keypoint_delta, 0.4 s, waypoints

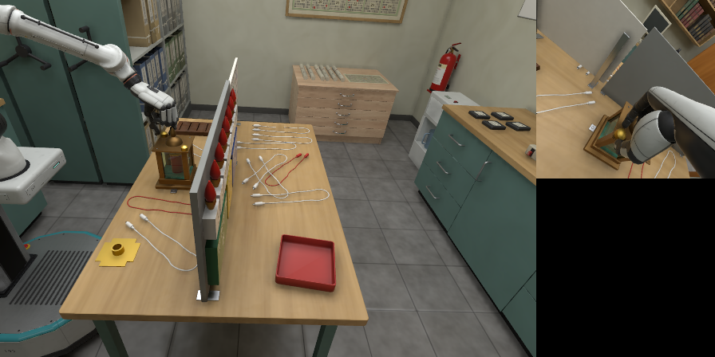R -374 560 1096, 1 100 -9, 100 -1 1, 15, tips 21 40 177, 22 92 178, 9 62 105, -14 57 94, -30 56 85. Base. Camera 753, 3 57 82, 100 -6 0

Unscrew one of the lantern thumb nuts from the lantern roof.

R500500500507500500493500500t500504499i501490499m500500500r500500500l500500500 B500500500
